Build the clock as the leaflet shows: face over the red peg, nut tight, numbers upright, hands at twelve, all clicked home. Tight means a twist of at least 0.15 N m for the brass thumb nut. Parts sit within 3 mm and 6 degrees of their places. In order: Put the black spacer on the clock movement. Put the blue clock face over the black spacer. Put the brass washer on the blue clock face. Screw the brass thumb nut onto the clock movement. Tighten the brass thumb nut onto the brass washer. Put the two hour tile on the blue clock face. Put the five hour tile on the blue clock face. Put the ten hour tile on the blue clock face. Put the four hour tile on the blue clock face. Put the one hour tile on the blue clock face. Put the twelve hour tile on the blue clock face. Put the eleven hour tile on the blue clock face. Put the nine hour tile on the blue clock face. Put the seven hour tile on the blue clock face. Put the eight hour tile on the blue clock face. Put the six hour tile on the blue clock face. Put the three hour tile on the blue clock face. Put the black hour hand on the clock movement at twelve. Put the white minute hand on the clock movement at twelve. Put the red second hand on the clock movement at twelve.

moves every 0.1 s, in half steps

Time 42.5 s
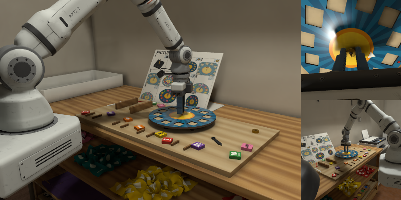C516 R528589509500600500536500593020e476462471

R503500496
hold
R503500501
hold
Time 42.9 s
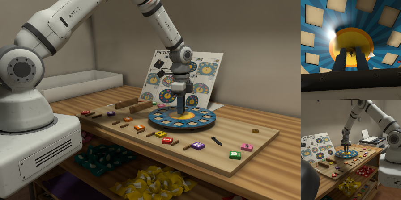C516 R528589509500600500536500593020e476462471

hold
hold
R500500500
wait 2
R500504500
R500508500
R500500500
hold
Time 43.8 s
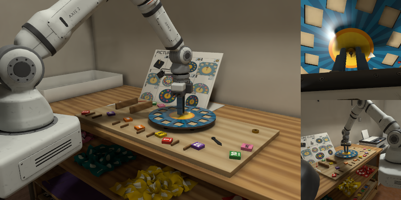C516 R528590509500600500536500593020e476462471

hold
hold
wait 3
R500502500
R500504500
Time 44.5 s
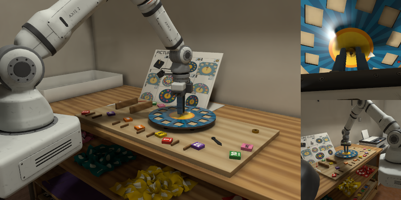C516 R528589509500600500536500593020e476462471

R500506500
R500508500
hold
hold
R502502499
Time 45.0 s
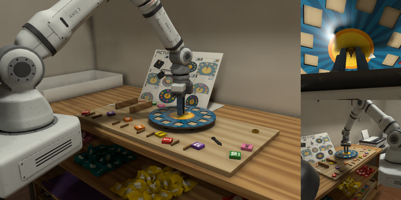C516 R528590509500600500536500593020e477462472

R502506499
R502508499
R502508499
R502506499
